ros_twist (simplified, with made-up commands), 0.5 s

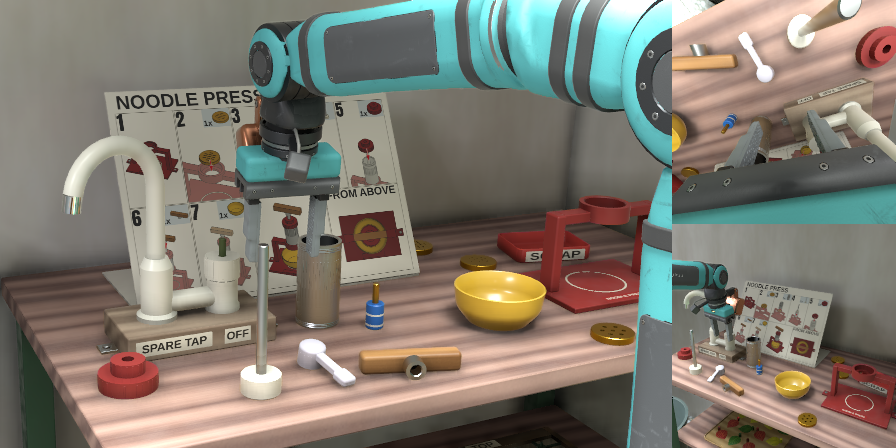R 640 -113 132, 12 -5 -99, 39 92 0, 63. Camera -227 665 515, 68 -68 -29, -70 -72 4

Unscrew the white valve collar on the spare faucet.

twist: {linear: {x: 0.098, y: 0.043, z: 0.027}, angular: {x: 0.06, y: 0.08, z: -0.72}}
gripper: {position: 0.063}
